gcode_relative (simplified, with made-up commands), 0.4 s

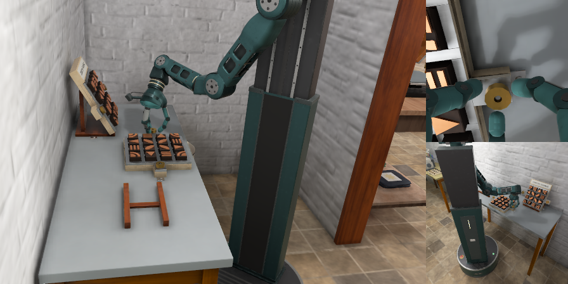R 80 -430 50, -1 0 -100, -100 -9 1, 37, tips 0 -27 153, 23 13 153, -24 14 153. Base. Camera 1215 411 637, -81 -41 -41, -49 87 9

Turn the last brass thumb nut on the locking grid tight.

G91 G1 X0.8 Y0.0 Z0.7 A0.3 B-0.4 C6.1 S37.0
